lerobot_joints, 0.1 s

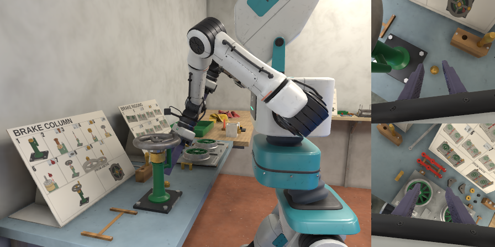R joints 127 68 -92 132 -81 96 44, 388 -271 1059, 42 -4 -91, 30 -94 18, 60. L joints 132 -6 -131 107 -79 57 126, 451 34 888, 40 21 -89, 47 -88 0, 44. Torso joints 303. Camera 226 902 1219, 17 -97 -18, -99 -17 -1
{"right_j1.pos": 127.3, "right_j2.pos": 68.3, "right_j3.pos": -91.6, "right_j4.pos": 132.2, "right_j5.pos": -81.0, "right_j6.pos": 96.1, "right_j7.pos": 43.9, "right_grip.pos": 47, "left_j1.pos": 131.5, "left_j2.pos": -6.0, "left_j3.pos": -130.6, "left_j4.pos": 106.6, "left_j5.pos": -78.7, "left_j6.pos": 57.3, "left_j7.pos": 126.2, "left_grip.pos": 34, "t1.pos": 303.2}

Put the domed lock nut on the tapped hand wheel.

{"right_j1.pos": 127.3, "right_j2.pos": 68.2, "right_j3.pos": -91.6, "right_j4.pos": 132.0, "right_j5.pos": -80.9, "right_j6.pos": 96.2, "right_j7.pos": 43.8, "right_grip.pos": 47, "left_j1.pos": 129.5, "left_j2.pos": -5.8, "left_j3.pos": -130.5, "left_j4.pos": 106.5, "left_j5.pos": -80.9, "left_j6.pos": 58.0, "left_j7.pos": 127.5, "left_grip.pos": 34, "t1.pos": 302.2}
